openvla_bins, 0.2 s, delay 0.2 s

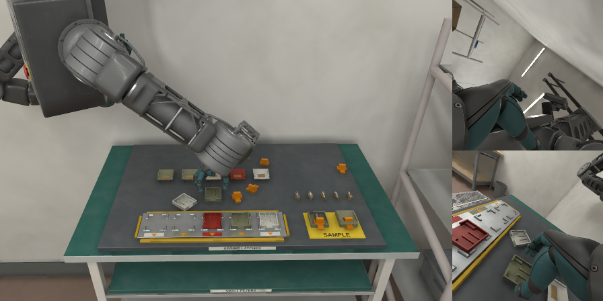R -45 124 1315, -1 85 53, -100 0 -1, 67, tips 15 5 124, 24 88 125, 6 88 125, -10 40 66. L -371 -333 1178, -24 -56 -79, -97 13 21, 96, tips 15 12 123, 21 -106 124, 4 -106 125, -13 -107 122. Base. Camera 873, 0 -84 -54

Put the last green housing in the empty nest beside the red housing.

128 128 128 128 128 128 179 128 128 128 128 128 128 128 128 128 128 128 128 128 128 128 128 128 128 255 128 128 128 128 128 128 128 128 128 128 128 128 128 128 128
